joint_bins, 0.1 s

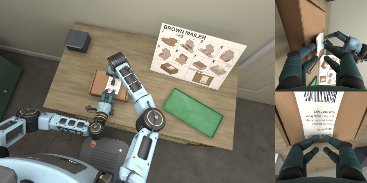R joints 63 14 -73 62 65 -75 -48, 573 -47 909, 10 17 -98, -4 98 17, 10, tips 19 -12 131, 19 14 131, -19 14 131, -19 -14 131. L joints 33 9 -89 98 -34 -90 -90, 446 -51 928, 92 2 -40, 40 0 92, 20, tips 19 16 131, 19 -21 132, -19 -16 131, -19 15 131. Torso joints 784. Base. Camera 238 -248 1840, 27 6 -96, 22 -97 0

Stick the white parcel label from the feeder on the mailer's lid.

130 130 129 133 129 124 129 51 128 125 128 128 130 128 128 130 128 128 126 128 127 140 131 148 135 123 121 127 128 136 128 128 121 128 128 120 128 128 136 128 128 128 128 128
